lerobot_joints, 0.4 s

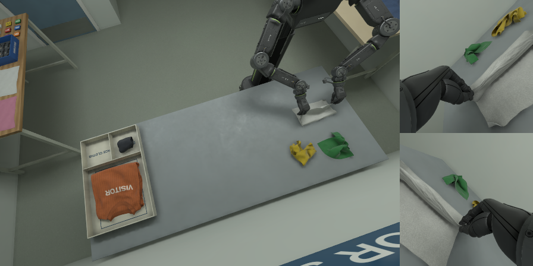R joints 48 40 -80 92 7 -47 73, 582 -152 53, 23 2 -97, 97 12 23, 0, tips 13 34 105, 19 43 106, 4 39 106, -11 38 103, -23 40 92. L joints 74 25 -118 91 11 -56 107, 574 74 54, 23 -2 -97, -97 6 -23, 0, tips 11 -33 105, 18 -36 103, 2 -41 106, -10 -38 102, -23 -40 92. Torso joints 801. Base. Camera 945 -894 1187, -35 3 -93, 28 96 -7
{"right_j1.pos": 48.4, "right_j2.pos": 40.3, "right_j3.pos": -79.8, "right_j4.pos": 92.2, "right_j5.pos": 7.1, "right_j6.pos": -47.2, "right_j7.pos": 73.2, "right_grip.pos": 0, "right_thumb_x.pos": 12.9, "right_thumb_y.pos": 34.0, "right_thumb_z.pos": 105.0, "right_index_x.pos": 19.3, "right_index_y.pos": 43.2, "right_index_z.pos": 105.7, "right_middle_x.pos": 4.2, "right_middle_y.pos": 38.7, "right_middle_z.pos": 105.7, "right_ring_x.pos": -10.7, "right_ring_y.pos": 38.4, "right_ring_z.pos": 102.6, "right_little_x.pos": -23.2, "right_little_y.pos": 39.7, "right_little_z.pos": 91.9, "left_j1.pos": 74.5, "left_j2.pos": 25.4, "left_j3.pos": -117.6, "left_j4.pos": 90.7, "left_j5.pos": 10.9, "left_j6.pos": -55.6, "left_j7.pos": 107.5, "left_grip.pos": 0, "left_thumb_x.pos": 10.9, "left_thumb_y.pos": -33.4, "left_thumb_z.pos": 105.1, "left_index_x.pos": 17.7, "left_index_y.pos": -36.4, "left_index_z.pos": 103.4, "left_middle_x.pos": 2.1, "left_middle_y.pos": -40.9, "left_middle_z.pos": 106.3, "left_ring_x.pos": -10.3, "left_ring_y.pos": -38.1, "left_ring_z.pos": 101.8, "left_little_x.pos": -22.7, "left_little_y.pos": -39.6, "left_little_z.pos": 91.7, "t1.pos": 800.7, "forward.pos": 0.0, "left.pos": 0.0, "turn_left.pos": 0.0}

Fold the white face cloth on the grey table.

{"right_j1.pos": 44.2, "right_j2.pos": 42.5, "right_j3.pos": -80.8, "right_j4.pos": 95.9, "right_j5.pos": -0.7, "right_j6.pos": -47.8, "right_j7.pos": 79.1, "right_grip.pos": 0, "right_thumb_x.pos": 13.7, "right_thumb_y.pos": 47.9, "right_thumb_z.pos": 99.9, "right_index_x.pos": 17.1, "right_index_y.pos": 33.8, "right_index_z.pos": 101.7, "right_middle_x.pos": 4.2, "right_middle_y.pos": 34.4, "right_middle_z.pos": 103.4, "right_ring_x.pos": -10.7, "right_ring_y.pos": 38.4, "right_ring_z.pos": 102.6, "right_little_x.pos": -22.6, "right_little_y.pos": 39.6, "right_little_z.pos": 91.8, "left_j1.pos": 71.4, "left_j2.pos": 25.4, "left_j3.pos": -119.1, "left_j4.pos": 93.9, "left_j5.pos": 5.2, "left_j6.pos": -60.2, "left_j7.pos": 112.0, "left_grip.pos": 0, "left_thumb_x.pos": 13.9, "left_thumb_y.pos": -48.6, "left_thumb_z.pos": 99.7, "left_index_x.pos": 16.9, "left_index_y.pos": -32.7, "left_index_z.pos": 101.5, "left_middle_x.pos": 3.9, "left_middle_y.pos": -35.1, "left_middle_z.pos": 103.9, "left_ring_x.pos": -10.3, "left_ring_y.pos": -38.1, "left_ring_z.pos": 101.8, "left_little_x.pos": -22.6, "left_little_y.pos": -39.6, "left_little_z.pos": 91.7, "t1.pos": 800.0, "forward.pos": 0.0, "left.pos": 0.0, "turn_left.pos": 0.0}
